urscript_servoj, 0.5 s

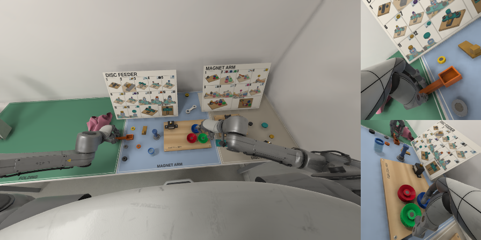R joints 11 55 -54 135 21 -56 29, 417 -172 59, 0 1 -100, 71 70 1, 19, tips 16 26 122, 17 75 123, 7 47 80, -11 44 71. L joints 35 77 -93 120 -7 -50 109, 465 355 16, 0 0 -100, -100 -7 0, 9, tips 16 -35 134, 27 -60 135, 6 -61 135, -11 -44 67. Torso joints 808. Base. Head -5 57. Camera 123 -6 694, 54 -5 -84, -9 -100 0
servoj([0.1837, 0.9684, -0.9385, 2.3625, 0.3751, -0.9826, 0.4994]) # right
rq_move(208) # right
set_thumb([0.016, 0.026, 0.122]) # right
set_index([0.017, 0.075, 0.123]) # right
set_middle([0.007, 0.047, 0.080]) # right
set_ring([-0.011, 0.044, 0.071]) # right
servoj([0.6069, 1.3429, -1.6166, 2.1025, -0.1292, -0.8674, 1.8941]) # left
rq_move(232) # left
set_thumb([0.016, -0.035, 0.134]) # left
set_index([0.027, -0.060, 0.135]) # left
set_middle([0.006, -0.061, 0.135]) # left
set_ring([-0.011, -0.044, 0.067]) # left
set_torso([0.808])
set_base([0.000, 0.000, 0.0000])
set_head([-0.0875, 0.9944])

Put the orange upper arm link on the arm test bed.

servoj([0.2451, 0.9381, -0.9215, 2.3526, 0.4073, -1.0444, 0.5394]) # right
set_ring([-0.011, 0.043, 0.071]) # right
servoj([0.6456, 1.3842, -1.6329, 2.1518, -0.1025, -0.8631, 1.8728]) # left
rq_move(255) # left
set_thumb([0.019, -0.062, 0.124]) # left
set_index([0.023, -0.046, 0.129]) # left
set_middle([0.006, -0.050, 0.129]) # left
set_ring([-0.011, -0.045, 0.061]) # left
set_torso([0.807])
set_base([0.000, 0.000, -0.0003])
